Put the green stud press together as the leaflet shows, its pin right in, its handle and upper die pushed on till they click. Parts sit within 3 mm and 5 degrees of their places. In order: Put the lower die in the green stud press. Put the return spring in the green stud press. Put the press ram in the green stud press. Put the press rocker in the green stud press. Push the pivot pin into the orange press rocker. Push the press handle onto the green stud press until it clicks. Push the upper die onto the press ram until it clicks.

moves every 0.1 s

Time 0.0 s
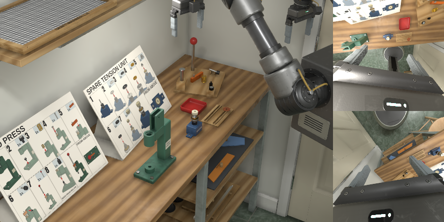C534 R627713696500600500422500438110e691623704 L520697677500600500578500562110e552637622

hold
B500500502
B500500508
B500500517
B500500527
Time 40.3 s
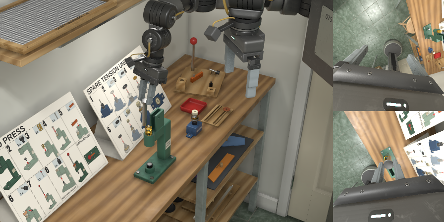C534 R483727604484598487429497570026e530655660 L541651501500600500472500596110e603591511

R507498495504495493500e502490475
R504499497502497496500e501495486 Le501498500
hold
hold
R500499501
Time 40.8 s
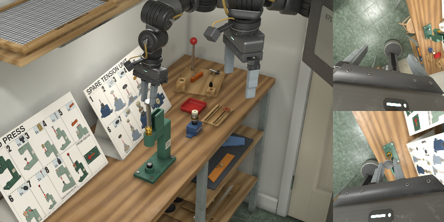C534 R485726602491599490426500567026e531652654 L541651501500600500472500596110e604591511

hold
R500502500
R500504499e500500498
R500505499e500499499
R500505500e500498500
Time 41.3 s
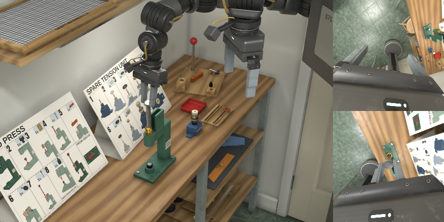C534 R485728602491599490426500567026e531652654 L541651501500600500472500596110e604591511

R501505501e500499501
R501507501e500500500
R500509501e500501499
R500511501e500501499
R499508500e500500500
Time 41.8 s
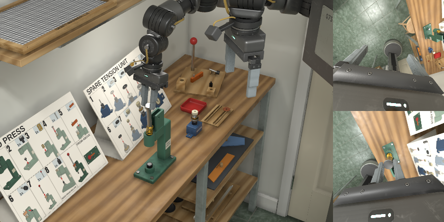C534 R485731602491599490426500567026e531652654 L541651501500600500472500596110e604591511

R500505500e500499500
R501504500e500499500
R502504501e500499500
R501504501e500501499
R500505501e500502500
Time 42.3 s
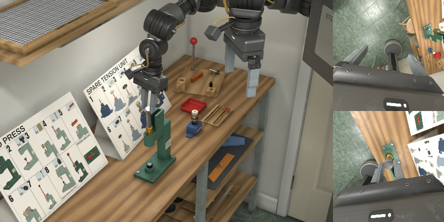C534 R485734602491599490426500567026e531652654 L541651501500600500472500596110e604591511

R500506500e500502499
R500505500
R501505500
R501505501
R501505501
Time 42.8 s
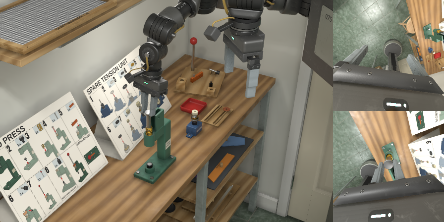C534 R485737602491599490426500567026e531653654 L541651501500600500472500596110e604591511

R500505500
R500505500
R500505500
R500505500
R500505500
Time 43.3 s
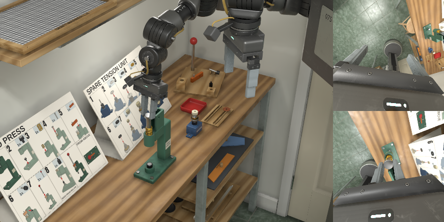C534 R485740602491599490426500567026e531655653 L541651501500600500472500596110e604591511

R500505500
R500505501
R500505501
R500505500
R500505500
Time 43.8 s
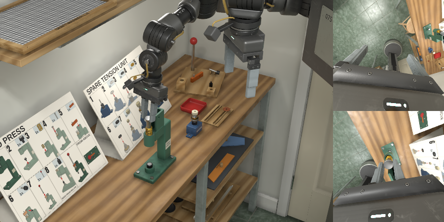C534 R485743602491599490426500567026e531657653 L541651501500600500472500596110e604591511

R500505500
R500506500
R500506500
R500505500
R500504500
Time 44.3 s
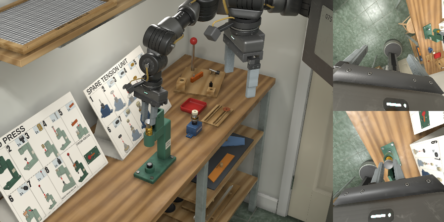C534 R485747602491599490426500567026e531659652 L541651501500600500472500596110e604591511

R500505500
R500506501
R500506501
R500505500
R500505500
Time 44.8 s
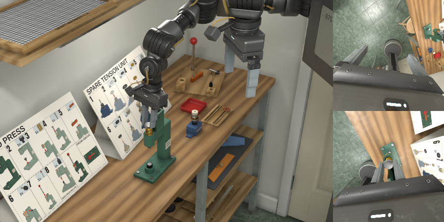C534 R485750602491599490426500567026e531661652 L541651501500600500472500596110e604591511

R500505500
hold
hold
hold
R499500500
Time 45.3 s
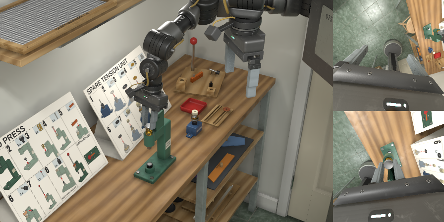C534 R485751602491599490426500567026e531662652 L541651501500600500472500596110e604591511

hold
hold
hold
R500500500
hold
hold
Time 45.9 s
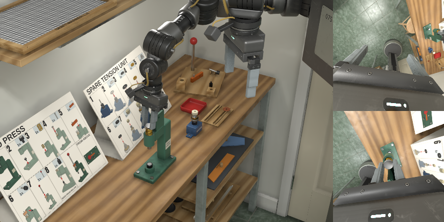C534 R485751602491599490426500567026e531662652 L541651501500600500472500596110e604591511

hold
R500500500500500500512
hold
hold
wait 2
R501494501
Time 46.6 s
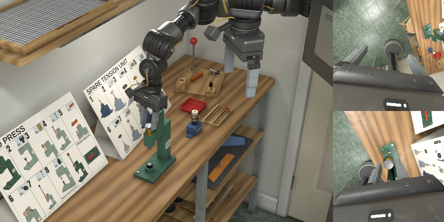C534 R485751602491599490426500567038e531662652 L541651501500600500472500596110e604591511

R502486502
R499480503500501501500
R494479505501502502491
R482484508503504505500
R467492511504508508500
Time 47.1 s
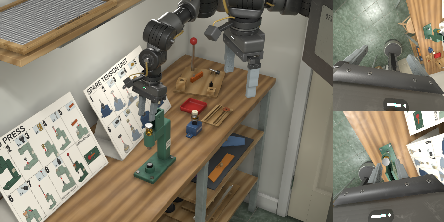C534 R482742605487599492428496569035e531656653 L541651501500600500472500596110e604591511

R456503516504513511500
R451512520503517513500
R455521527501521513500
R463527533498525513500
R476531540495528510500
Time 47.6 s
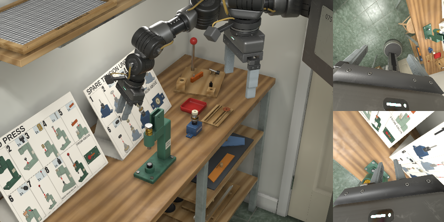C534 R460749616467594503456482588029e532665647 L541651501500600500472500596110e604591511

R488533544493529507500
R500533545492529505500
R509531545492529503500
R516527544492529500500
R521523543492529498500
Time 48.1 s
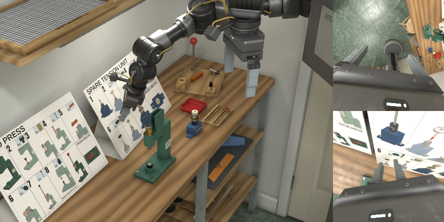C534 R460765639463592510507493599029e532676665 L541651501500600500472500596110e604591511

R525520543493529497500
R529518544493530497500
R531517545494530496500
R532514545495529496500
R533512546496529496500
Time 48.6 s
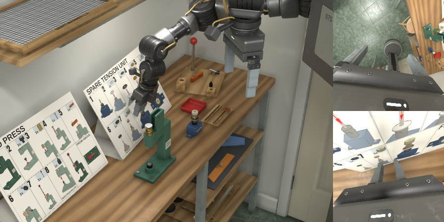C534 R475774662475596515557502582029e536682686 L541651501500600500472500596110e604591511

R534511546496529496500
R533509546497528496500e513503534
R534507547497529497500e515501536
R533506547498528497500
R532505548499528497500
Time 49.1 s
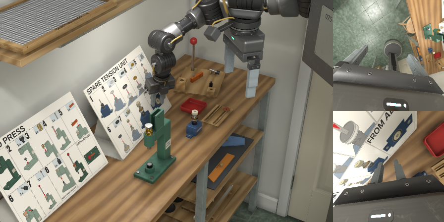C534 R493779686489598519591502542029e544685705 L541651501500600500472500596110e604591511

R531504548499527498500
R531504548499527499500
R530503548500526499500
R529502548500525499500
R528502549499523500500
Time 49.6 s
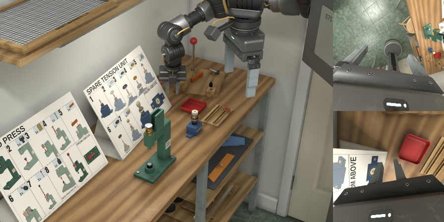C534 R509781712501598520600500495029e555684722 L541651501500600500472500596110e604591511

R527502549499522500500
R526501550499521500500
R526502550499520501500
R524502550498519502500
R523502550497517502500
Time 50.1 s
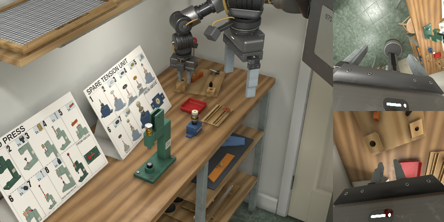C534 R522782738507598516591501458029e568682735 L541651501500600500472500596110e604591511

R521503550496515503500
R520504551494514504500
R517506547493512504500
R513509543493510505500
R508512531494507504500
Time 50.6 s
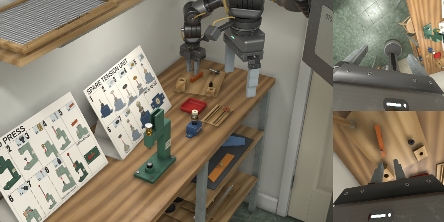C534 R532785762503600504579500438029e577680742 L541651501500600500472500596110e604591511

R505513521496504503500
R501510509498501502500
hold
R500500500
hold
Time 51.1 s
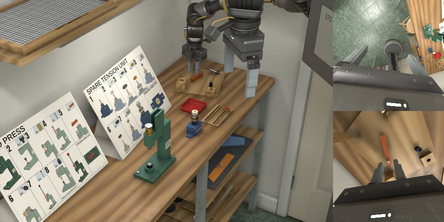C534 R533789768500600500576500435029e577684741 L541651501500600500472500596110e604591511

hold
R500504500
R500510500
R500515499
R500516499
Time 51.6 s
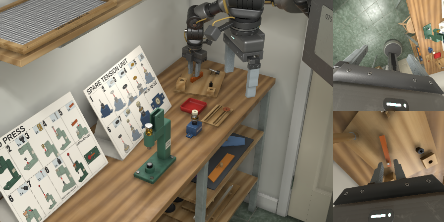C534 R533792768500600500576500435029e576687739 L541651501500600500472500596110e604591511

R500515500
R500513500
R500509500
hold
hold
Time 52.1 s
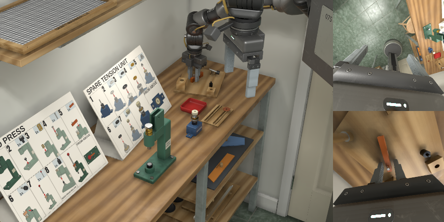C534 R533798768500600500576500435029e574692736 L541651501500600500472500596110e604591511

R500500500500500500471
hold
hold
hold
hold
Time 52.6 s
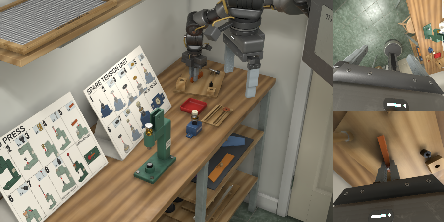C534 R533798768500600500576500435011e573692735 L541651501500600500472500596110e604591511

hold
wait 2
R501492496499499500500
R501484491498499499500
R501478480496498498500
R501476466493497497500e507476511
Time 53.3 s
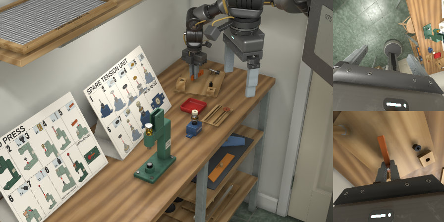C534 R533792762502600496578496437011e576687739 L541651502500600500472500596110e604591511

R501475456491497498500e507476513
R501475450489498498500e508480511
R500475447487499499500e510483509
R499475446486500501500
R498476445486501503500
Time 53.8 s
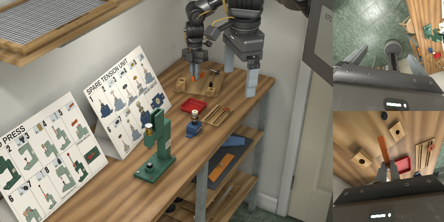C534 R533779736502597476579484441011e581676745 L541651501500600500472500596110e604591511

R497477444486501503500
R496478444486502504500
R495479444486503504500
R495480443486504504500
R494480443487504504500
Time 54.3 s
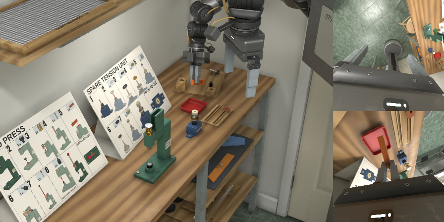C534 R530769707494589455578476442011e586671748 L541651501500600500472500596110e604591511

R495481444487504503500
R494482443487504503500
R494483444488505502500
R494484443489505501500
R494484444490504500500
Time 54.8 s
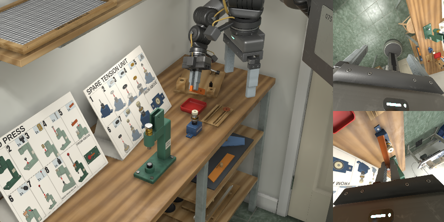C534 R527760678486578438574467442011e585673748 L541651501500600500472500596110e604591511

R495485444490503499500
R494485444491502498500e482513488
R494487444492501497500e479515485
R493487445494501497500e476516482
R493488445496500496500
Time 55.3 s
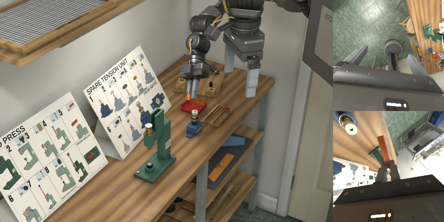C534 R524753649488569429571456445011e575681741 L541651501500600500472500596110e604591511

R493487446497499496500
R491487447498498496500
R490488448500497495500
R488487447502496495500
R486487449505496496500
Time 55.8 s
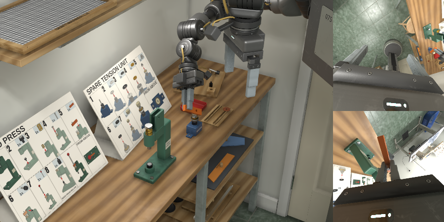C534 R518747622497570428569450448011e558688724 L541651501500600500472500596110e604591511

R485487451507496496500
R482487452510494497500e458486440
R479488455514493498500
R473488462519492500500
R470490469524492502500
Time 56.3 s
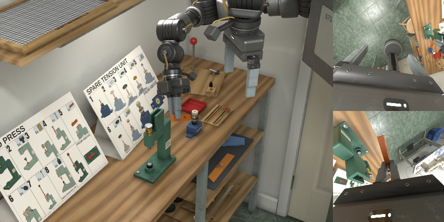C534 R506741599508585448574460446011e537681691 L541651501500600500472500596110e604591511

R468491480527492505500e477446413
R469493492527493508500e487442420
R469493504526494510500e498449430 Le500500500
R473495511523495510500e505462441
R476498514520496510500e507477453
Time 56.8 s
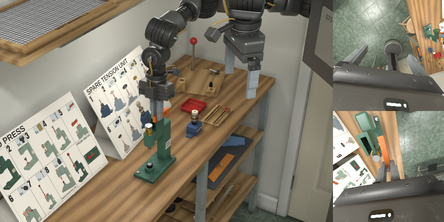C534 R491738597498599490583496445011e531656651 L541651501500600500472500596110e604591511

R479498514516497509500e507488464
R484503513513498507500e506496473
R489505511510499506500
R494504506506499504500
hold
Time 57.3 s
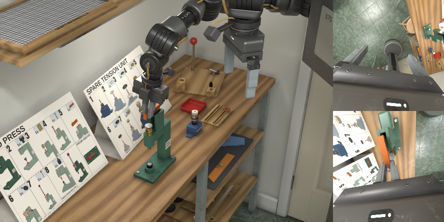C534 R484739602488599508584514448011e534653639 L541651501500600500472500596110e604591511

hold
hold
hold
hold
R501501500
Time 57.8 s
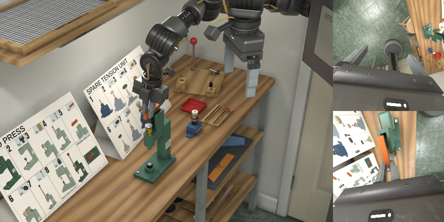C534 R484740602488599508584514448011e534653639 L541651501500600500472500596110e604591511

R501503500
R501504500
R500503500
R501502500
R502501499
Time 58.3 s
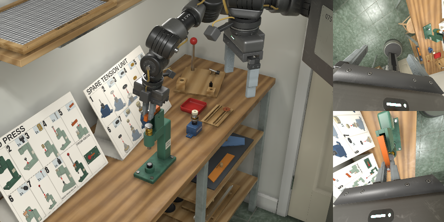C534 R485741602488599508584514448011e534654638 L541651501500600500472500596110e604591511

R503501499499500499500
R502501499498500497500
R500502500497500494500
R500503500495500492500
R500504500496500493500
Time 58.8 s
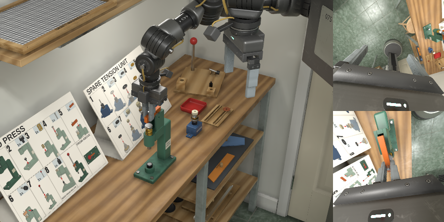C534 R485743602497600502585504447011e534656637 L541651501500600500472500596110e604591511

R500504501497500495500
R500504501
R499504501
R500505500
R500505500
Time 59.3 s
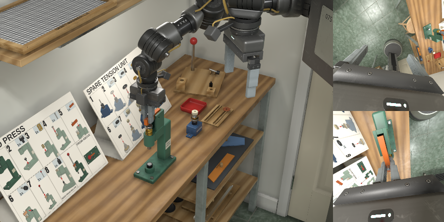C534 R485745602500600500585500447011e534659635 L541651501500600500472500596110e604591511

R500505500
R500504501
R501503502
R502501503
R501501503
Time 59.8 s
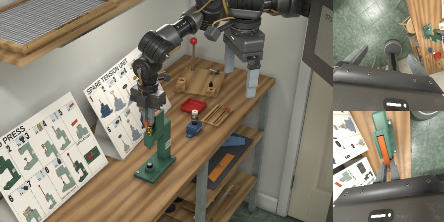C534 R485747603500600500585500447011e534660636 L541651501500600500472500596110e604591511

hold
R500501501
R500500500500500500500
hold
hold
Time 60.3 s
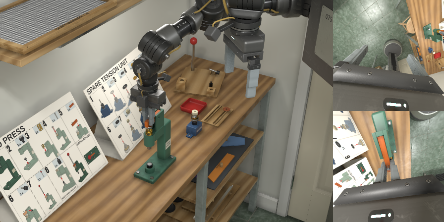C534 R485747603500600500585500447011e534661637 L541651501500600500472500596110e604591511

R500501501500500500513
hold
hold
R500500500
R500498500
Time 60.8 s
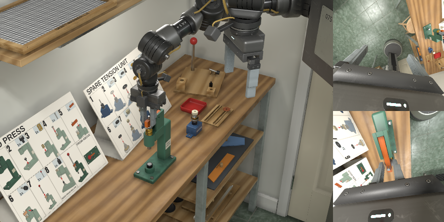C534 R485748603500600500585500447024e534661637 L541651501500600500472500596110e604591511

R500490500
R500481499
R498479495498500500500
R494485490496500500510
R487494483491499501500
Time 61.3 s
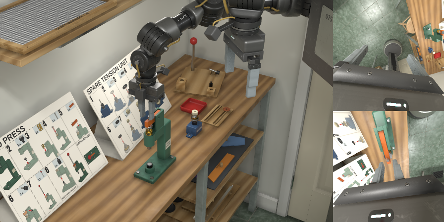C534 R483740600500600496585498447024e534657636 L541651501500600500472500596110e604591511

R479503478487499501500
R474510479483498502500
R472515484482497503500
R472518498482496505500
R474521510482495506500
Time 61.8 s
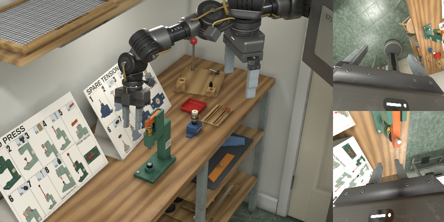C534 R470747594496594467588488454034e535667633 L541651501500600500472500596110e604591511

R478523527483495508500e488520558
R484525540485495510500
R490522549489495511500
R498519553492495511500
R504517553495496511500
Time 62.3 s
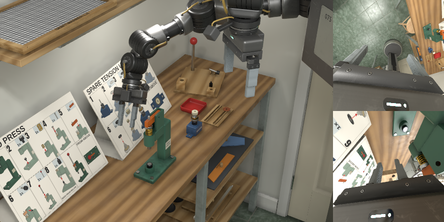C534 R465758616485584448594495465034e532677668 L541651502500600500472500596110e604591511

R507516553497496511500
R510515552499496511500
R513514553500496511500e519505559
R515514554502495511500
R517513554503495511500
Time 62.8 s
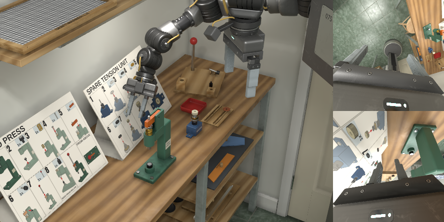C534 R471766643473580447595515473034e541681701 L541651501500600500472500596110e604591511

R520513553505495511500
R522511551506495511500
R524511551507494511500
R526510550508494511500
R527510550509494511500
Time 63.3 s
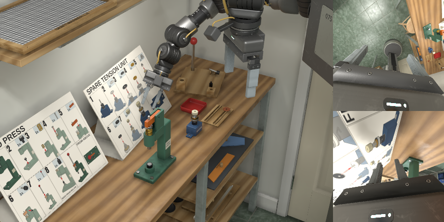C534 R484772670461580454592536485034e556680724 L541651501500600500472500596110e604591511

R528510549510493510500e529492532
R530509549512493510500e528490529
R531508548512492510500
R532508548513492509500
R533508547514491509500
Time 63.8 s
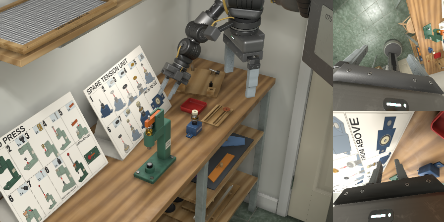C534 R500776696452581466585553508034e571676739 L541651501500600500472500596110e604591511

R533507546514491508500
R535508546514491508500
R535507545515490507500
R535507545516490506500
R535506545516490505500
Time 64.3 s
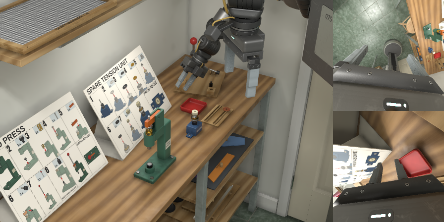C534 R518780720447582480573556538034e587672748 L541651501500600500472500596110e604591511

R537506544515489504500
R536506544516489504500
R537506544516489503500
R536505543516489502500
R536505543516489501500
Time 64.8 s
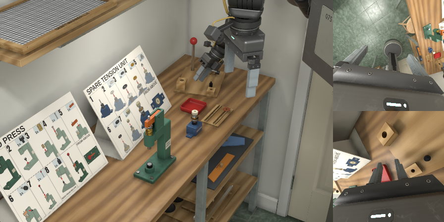C534 R537783742446584493560545566034e597667753 L541651501500600500472500596110e604591511

R536505542516489500500
R536505542516489500500
R535504542515488499500
R534504542515488498500
R532504542515488498500
